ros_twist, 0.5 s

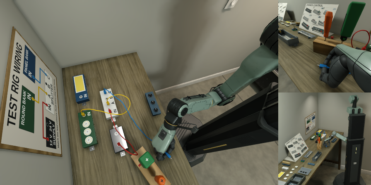R 132 400 12, -45 13 -88, 25 97 2, 0, tips 22 40 128, 24 67 131, 8 52 81, -13 48 72. Base. Camera 236 548 738, 27 -41 -87, -79 -62 5

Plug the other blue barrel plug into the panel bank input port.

twist: {linear: {x: 0.133, y: -0.067, z: 0.147}, angular: {x: 0.30, y: -0.53, z: 0.13}}
gripper: {position: 0.000}
thumb: {thumb_x: 0.002, thumb_y: 0.012, thumb_z: -0.006}
index: {index_x: 0.004, index_y: -0.009, index_z: -0.007}
middle: {middle_x: 0.000, middle_y: 0.002, middle_z: -0.007}
ring: {ring_x: 0.000, ring_y: 0.004, ring_z: -0.008}
cmd_vel: {linear: {x: 0.000, y: 0.000}, angular: {z: 0.000}}
